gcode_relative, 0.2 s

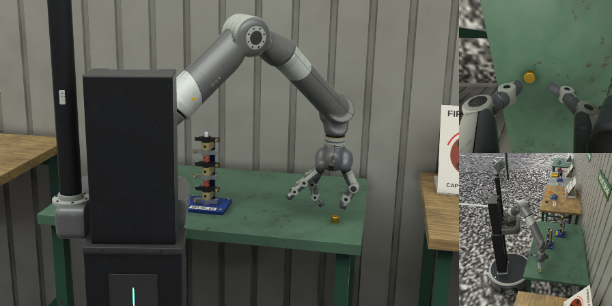R 367 -524 68, 0 0 -100, 27 96 1, 44, tips 0 -35 176, 30 124 157, 0 32 178, -30 124 157. Base. Camera -1556 -236 757, 96 1 -27, 1 -100 1

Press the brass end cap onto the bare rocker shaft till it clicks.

G91 G1 X-2.4 Y-8.5 Z-6.2 A0.0 B0.5 C4.4 S43.6
